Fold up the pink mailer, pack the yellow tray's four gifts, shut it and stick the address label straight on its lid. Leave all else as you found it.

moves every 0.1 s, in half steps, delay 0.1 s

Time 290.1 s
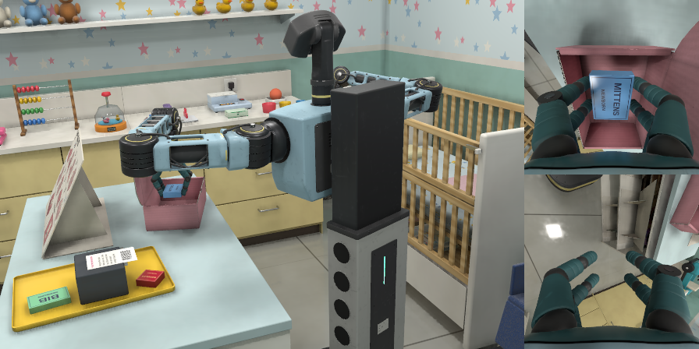C519 R547623719452586484419449471038t519473631i519527631m481527631r481473631e638589690 L430639629500600500400500499049t519532631i519468631m481467631r481532631e428588553

hold
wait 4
L498522497
L496544498
L493572498
L494584499
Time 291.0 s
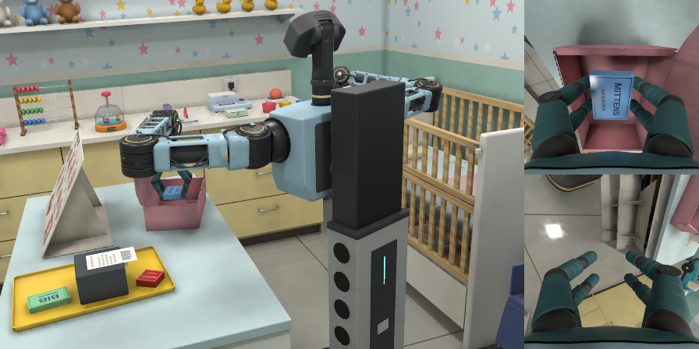C519 R547622719452586484419449471038t519473631i519527631m481527631r481473631e638589690 L430642630500600500400500499049t519532631i519468631m481467631r481532631e428589553

L498590497
L500586497
L500568497t500489498i500521494
L500546497
hold
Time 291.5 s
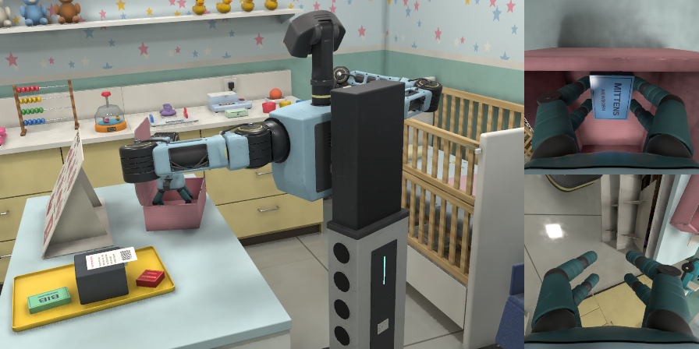C519 R546622719452586484419449471038t519473631i519527631m481527631r481473631e638589690 L429659630500600500400500499049t519532631i519468631m481467631r481532631e427593554

hold
L502502499
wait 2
Lt500494499i500511498m500510498r500490498
Lt500499500i500500501m500499500r500499500
Lt500502500i500498500m500498500r500502500
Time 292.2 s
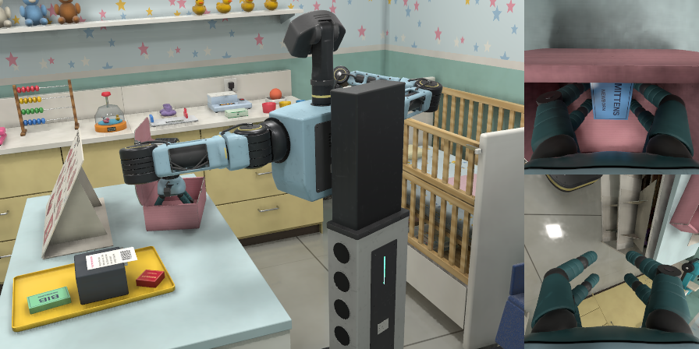C519 R546622719452586484419449471038t519473631i519527631m481527631r481473631e638589690 L429661630500600500400500499051t519533631i519467631m481466631r481533631e427594554

Lt500504500i500496500m500496500r500504500
Lt500504500m500497500r500504500
hold
Li500498500r500502500
hold
Lr500501500
hold
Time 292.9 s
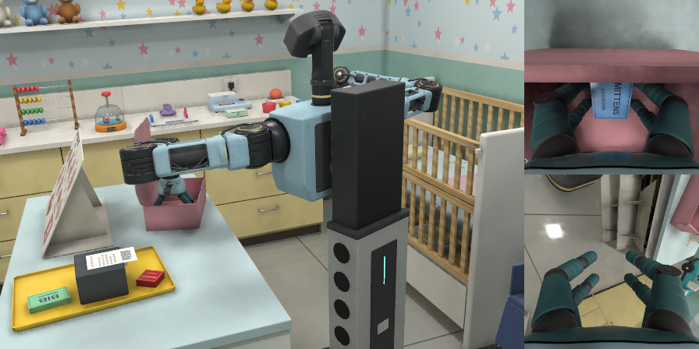C519 R546622719452586484419449471038t519473631i519527631m481527631r481473631e638589690 L429661630500600500400500499059t519538631i519462631m481462631r481537631e427594554

L500484497
L500456497
L500420497
L502392499
L508386478500502500500
L521398443500508500500
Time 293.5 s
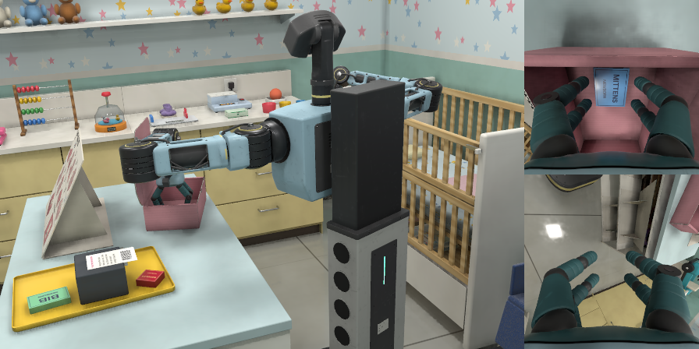C519 R546622719452586484419449471038t519473631i519527631m481527631r481473631e638589690 L429651629500600500400500499060t519538631i519462631m481462631r481538631e428592553

L528424402500516500500
L526452371499524498500
L514476352497530500500
L498490344497534500500e595520365
Re497504502 L483496341497538500500e609528373
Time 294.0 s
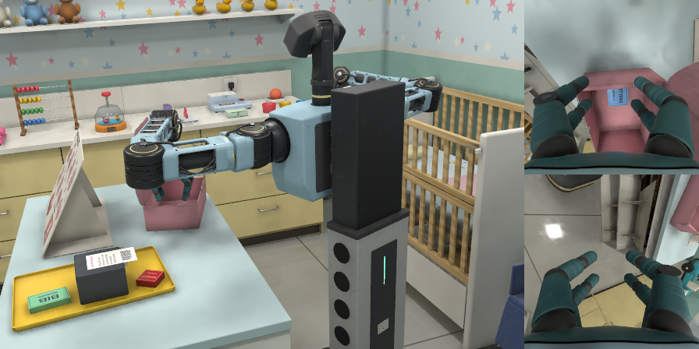C519 R547622718452586484419449471038t519473631i519527631m481527631r481473631e638589690 L432637609499600501401499512060t519538631i519462631m481462631r481538631e439591529

L473498341497540500500e620532387
L463500344499540498500e619530408
L449504350499540498500e607524429
L430506357497542500500e583518453
L413506365497542500500e555514473
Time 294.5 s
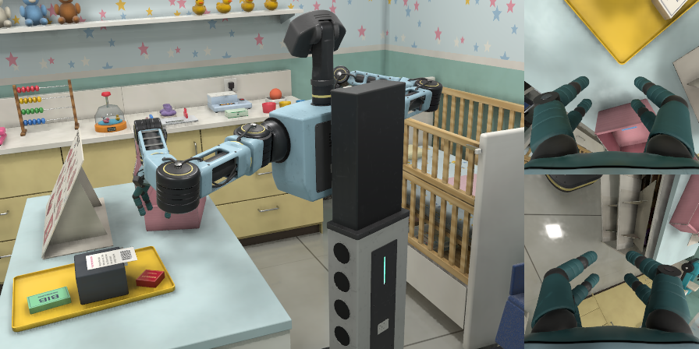C519 R546622718452586484419449471038t519473631i519527631m481527631r481473631e638589690 L425636579500600502407499538060t519538631i519462631m481462631r481538631e461596511

L402506371496542501500
L398508374497540502500
L396508376497540502500
L394508377498540501500e486492505
L394506377498540501500e476496511
